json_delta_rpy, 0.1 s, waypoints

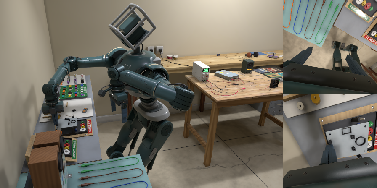R 524 -77 64, -1 0 -100, -96 27 1, 1. L 284 289 232, 0 0 -100, 0 -100 0, 110. Base. Camera 647 1144 755, -45 -79 -41, -87 49 0

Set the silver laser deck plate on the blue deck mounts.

{"right": {"position": {"x": 0.5, "y": 0.8, "z": -12.3}, "rotation": {"roll": 0.1, "pitch": -0.4, "yaw": 0.0}, "grip": 0.00}, "left": {"position": {"x": 0.1, "y": -0.3, "z": 0.3}, "rotation": {"roll": 0.1, "pitch": -0.3, "yaw": 0.0}}, "base": {"forward": -0.1, "left": 0.1, "turn_left": 0.0}}
